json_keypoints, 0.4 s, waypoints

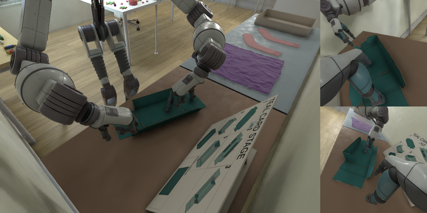R 744 -266 70, -7 2 -100, 28 96 0, 49, tips 21 10 153, 21 106 155, 8 54 93. L 706 48 16, 1 2 -100, 7 100 2, 82, tips 23 10 151, 22 -131 152, 9 -54 93. Base. Camera 1135 -378 596, -57 41 -71, 57 82 2
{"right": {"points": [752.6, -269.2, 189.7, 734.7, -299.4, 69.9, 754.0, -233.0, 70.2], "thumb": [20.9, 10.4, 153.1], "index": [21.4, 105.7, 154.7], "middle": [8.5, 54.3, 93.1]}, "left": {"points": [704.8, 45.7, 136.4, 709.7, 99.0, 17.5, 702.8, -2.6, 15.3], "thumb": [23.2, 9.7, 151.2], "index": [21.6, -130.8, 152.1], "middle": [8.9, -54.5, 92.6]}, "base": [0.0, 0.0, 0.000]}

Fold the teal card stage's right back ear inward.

{"right": {"points": [737.8, -268.3, 157.6, 720.7, -299.4, 37.8, 740.2, -232.8, 37.8], "thumb": [21.4, 10.2, 153.1], "index": [21.6, 105.8, 154.7], "middle": [8.5, 54.3, 93.4]}, "left": {"points": [704.8, 45.9, 121.2, 708.4, 96.2, 3.9, 702.9, 9.4, -1.1], "thumb": [24.0, 6.8, 151.9], "index": [21.6, -125.0, 153.1], "middle": [8.9, -54.5, 92.5]}}
